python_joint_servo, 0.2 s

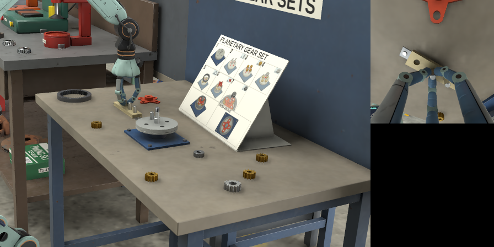R joints 25 31 97 6 43 76, 449 -224 34, 0 0 -100, -26 -97 0, 9, tips 0 -11 148, 11 6 148, -12 7 147. Torso joints 226. Base. Camera -891 -1692 619, 71 63 -32, 67 -74 5
arm.servo_j([0.443, 0.541, 1.693, 0.103, 0.754, 1.321])
arm.gripper.move(0.009)
arm.move_thumb(0.000, -0.011, 0.148)
arm.move_index(0.011, 0.006, 0.148)
arm.move_middle(-0.012, 0.007, 0.147)
torso.move(0.226)
base.move(0.000, 0.000, 0.000)

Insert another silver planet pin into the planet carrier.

arm.servo_j([0.444, 0.542, 1.693, 0.103, 0.753, 1.321])
arm.gripper.move(0.000)
arm.move_thumb(0.000, -0.005, 0.143)
arm.move_index(0.003, 0.001, 0.142)
arm.move_middle(-0.004, 0.002, 0.142)
